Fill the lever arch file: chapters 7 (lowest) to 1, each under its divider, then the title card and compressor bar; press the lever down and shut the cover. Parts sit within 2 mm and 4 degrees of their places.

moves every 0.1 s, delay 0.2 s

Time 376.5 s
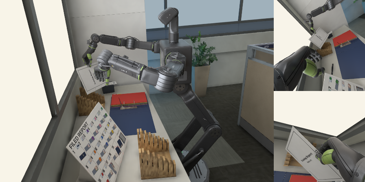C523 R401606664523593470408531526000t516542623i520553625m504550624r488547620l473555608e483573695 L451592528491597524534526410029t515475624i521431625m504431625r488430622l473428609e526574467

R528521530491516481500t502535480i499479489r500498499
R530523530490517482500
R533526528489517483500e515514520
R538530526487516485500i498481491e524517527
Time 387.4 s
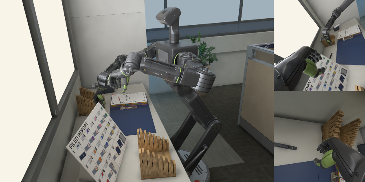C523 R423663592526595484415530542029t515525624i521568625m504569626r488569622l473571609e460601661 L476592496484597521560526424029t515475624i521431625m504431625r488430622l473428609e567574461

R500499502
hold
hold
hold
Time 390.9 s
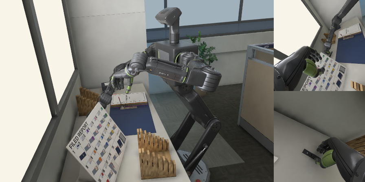C523 R413681560500600500402500517024t515527624i521567625m504567625r488567622l473569609e462610626 L478592495484597520561526425029t515475624i521431625m504431625r488430622l473428609e569574461

hold
R500501501
R500504501
R501508501
R501510501500499500500t500506500i500495500m500495500r500495500l500495500
R501507501
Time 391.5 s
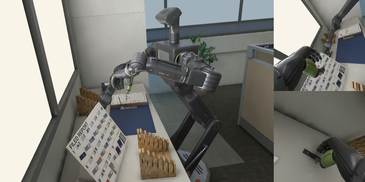C523 R413683560500600500402500517024t515527624i521567625m504567625r488567622l473569609e463611625 L478592495484597520561526425029t515475624i521431625m504431625r488430622l473428609e569574461

R501504501t500506500i500495500m500494500r500495500l500495500
Rt500505500i500494500m500494500r500495500l500495500
Rt500504500i500495500m500494500r500495500l500495500
Rt500505500i500494500m500494500r500495500l500495500
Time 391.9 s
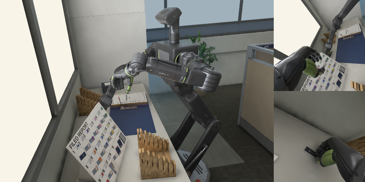C523 R413685560500600500401500516013t515533625i521562626m504561626r488562622l472564609e464612624 L478592495484597520561526425029t515475624i521431625m504431625r488430622l473428609e569574461

Rt500503499i500498499m500499499r500493500l500493500 L500499502
Rt501507497i500497498m500499498
Rt501510496m500499498r500499499
Rt501511497i500496499m500498500r500498499l500498500
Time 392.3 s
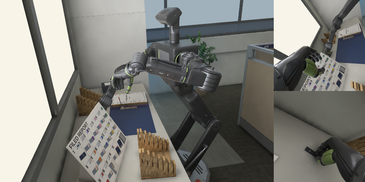C523 R413685560500600500401500516009t515533625i521558625m504558625r487555622l472556610e464612624 L478592495484597520561526425029t515475624i521431625m504431625r488430622l473428609e569574461

Rt501511497i499494499m500498500
Rt501512496i499493498m500497499r500499500
Rr500498499
hold
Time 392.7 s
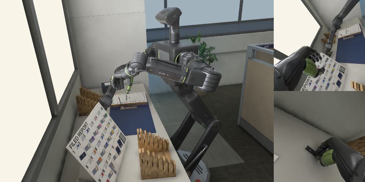C523 R413685560500600500401500516008t515535624i521558626m504558625r487555622l472554609e464612624 L478592495484597520561526425029t515475624i521431625m504431625r488430622l473428609e569574461

hold
R501497502
R501493502
R501485502
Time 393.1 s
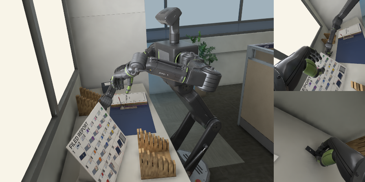C523 R413685560500600500401500516008t515535624i521558625m504557625r487555622l472554609e464612625 L478592495484597520561526425029t515475624i521431625m504431625r488430622l473428609e569574461

R502477503499500500500t500512497i500493498
R507470508495499501500e489487524
R513466515492498501500e487485538
R521466523489499502500
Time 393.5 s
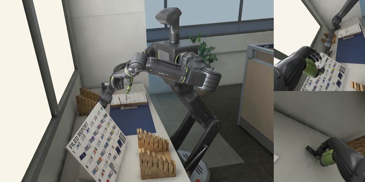C523 R414677561499600497401499516008t515535624i521559626m504557625r487555622l472554609e461608631 L478592495484597521561526425029t515475624i521431625m504431625r488430622l473428609e569574461

R525466528487501502500
R526469530490505499500
R525470530495509497500t499511496i500492497r501498499
R521470527501515494500e498489513
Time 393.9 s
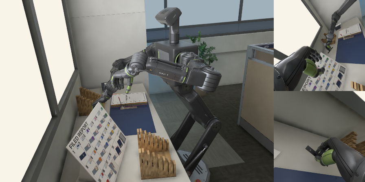C523 R426661573496598481402500520007t515535624i521559626m504557625r487555622l472554609e458604652 L478591496484597520561526425029t515475624i521431625m504431625r488430622l473428609e569574461

R516470525506519491500e495485499
R514470523509521490500e494484491
R514470523510522489500e494482489
R513469524510522489500e493474489
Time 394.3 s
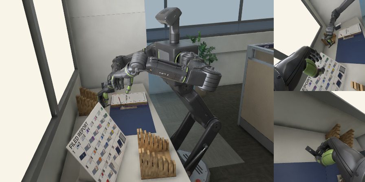C523 R432650582502599487410508543008t515535624i522558625m504557625r488555622l472554609e457599654 L478592495484597521561526425029t515475624i521431625m504431625r488430622l473428609e569574461

R513469524510522490500e493468491
R513470524510522490500e494461493
R513470523510522490500t499512496m500498500e495452494
R511473521509520491500e498452495 Le498504500
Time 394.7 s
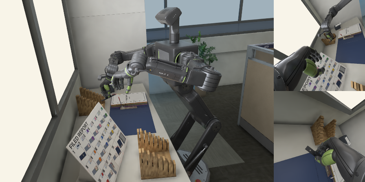C523 R439636594516599498433512573008t515535624i522558625m504557625r488555622l472554609e454586651 L478592495484597520561526425029t515475624i521431625m504431625r488430622l473428609e569573461

R509477518507517492500e501460497
R507482514505512494500e502472498
R505489510504508496500e502483499
R502494505
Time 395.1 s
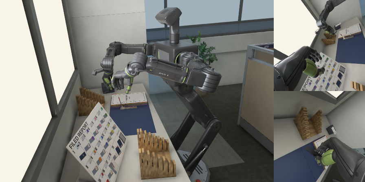C523 R443628600525597502451511586007t515535624i522558625m504557625r488555622l472554609e454569651 L478592495484597520561526425029t515475624i521431625m504431625r488430622l473428609e569575461

hold
R501499501500500499500
hold
B499500499
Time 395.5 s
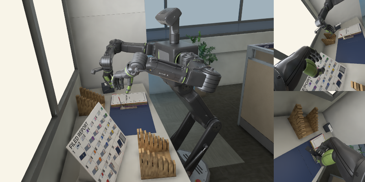C523 R444627601528596503454511588007t515535624i522558625m504557625r488555622l472554609e455567650 L478592495484597520561526425029t515475624i521431625m504431625r488430622l473428609e569575461

B492497492
B479493478
B464489462
R505497506499500501500 B453486451
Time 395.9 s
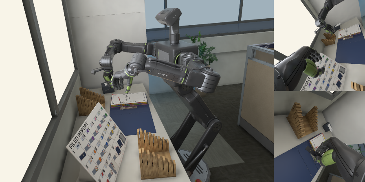C523 R446627605529596503457511590007t515535624i522558625m504557625r488555622l472554609e460567656 L477593499485597521559526424029t515475624i521431625m504431625r488430622l473428609e569575463

B447485445
B447485445
B453486451
B463489462
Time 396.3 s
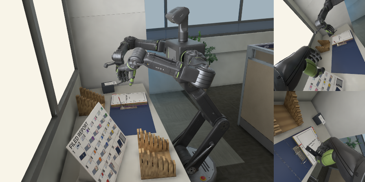C523 R470626638527596497471511595007t515535624i522558625m504557625r488555622l472554609e489567684 L485591528488597523546526415029t515475624i521431625m504431625r488430622l473428609e567575475

B477494476
hold
hold
hold
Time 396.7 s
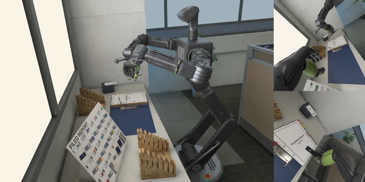C523 R483626651527596495479511597007t515535624i522558625m504557625r488555622l472554609e506567695 L489591540490597524539526412029t515475624i521431625m504431625r488430622l473428609e566575482

hold
hold
hold
hold
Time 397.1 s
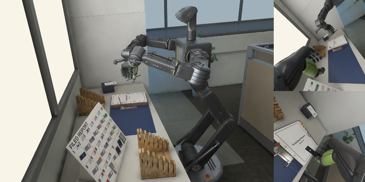C523 R481627649528596495478511597007t515535624i522558625m504557625r488555622l472554609e505567695 L487592539490597524539526412029t515475624i521431625m504431625r488430622l473428609e566575482

hold
hold
hold
R500503501500500501500
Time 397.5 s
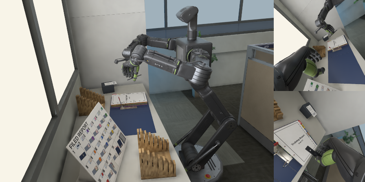C523 R482627649528596495478511597007t515535624i522558625m504557625r488555622l472554609e505567695 L487592539490597524539526412029t515475624i521431625m504431625r488430622l473428609e566575482

R500507501500501502500e499498496
R498515500501502503500e498496492
R495521499501502504500e497496489
R492526499501503505500e497496488
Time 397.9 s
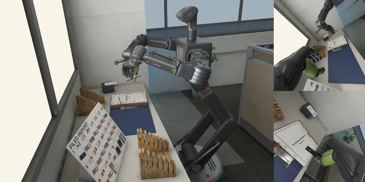C523 R480632649524597496480509598007t515535624i522558625m504557625r488555622l472554609e505566693 L488592539490597524539526412029t515475624i521431625m504431625r488430622l473428609e566575482

R491530498501504506500e496497484
R492532498501504506500e495507485
R492532498501503507500e495513487
R492532499501503507500
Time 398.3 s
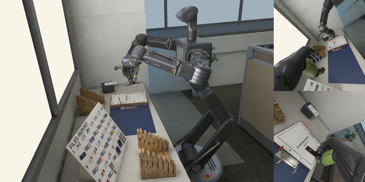C523 R476643648517598497484506599007t515535624i522558625m504557625r488555622l472554609e503567687 L487592539490597524539526412029t515475624i521431625m504431625r488430622l473428609e566575482

R492532499501504506500
R492532498501504506500
R492531498501503507500
R493528498501503506500
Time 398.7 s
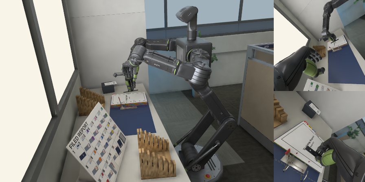C523 R472658647508600498489503599007t515535624i522558625m504557625r488555622l472554609e501575682 L487592539490597524539526412029t515475624i521431625m504431625r488430622l473428609e566575482

R495524498501503505500
R496517499501502504500
R498510500
R499504501
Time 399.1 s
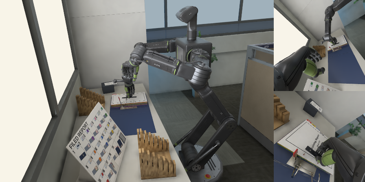C523 R469669646501600500493500600007t515535624i522558625m504557625r488555622l472554609e500583678 L487592539490597524539526412029t515475624i521431625m504431625r488430622l473428609e566575482

R501501501
R501499501
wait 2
R501502499500497501500
R501505497501494501500
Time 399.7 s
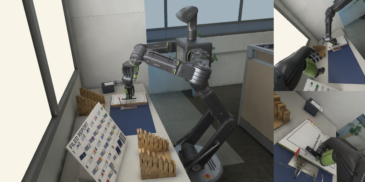C523 R468670646501600500493500600007t515535624i522558625m504557625r488555622l472554609e500584677 L487592539490597524539526412029t515475624i521431625m504431625r488430622l473428609e566575482

R501506497501493500500e500509496
R501505497501494500500t498512497i499493498m501499500e501510499
R501506499500496500500e501511500
R501506500e501510500
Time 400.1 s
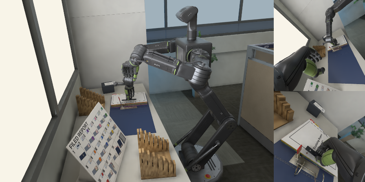C523 R468673645500600502484498599008t515535624i521558625m504557625r488555622l472554609e500586676 L487592539490597524539526412029t515475624i521431625m504431625r488430622l473428609e566575482

R501506501
R501506501
R501506502
R501505501
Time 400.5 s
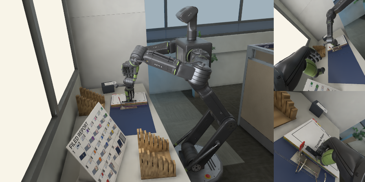C523 R468675644500600501483499598008t514535625i521558626m505558626r488556622l472554609e501590676 L487592539490597524539526412029t515475624i521431625m504431625r488430622l473428609e566575482

R501504501
R501503501
hold
hold
